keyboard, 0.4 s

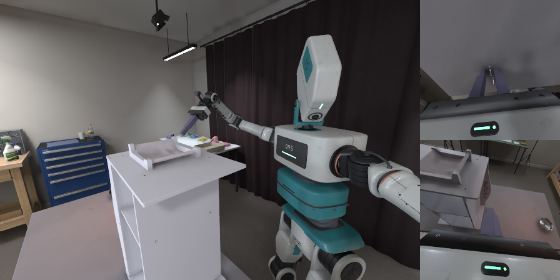R -142 152 885, -57 66 -48, -65 0 76, 0. L 285 687 181, 28 93 24, -65 0 76, 24. Base. Camera 703, -1 22 98, 100 3 0

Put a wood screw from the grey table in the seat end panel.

L> x24
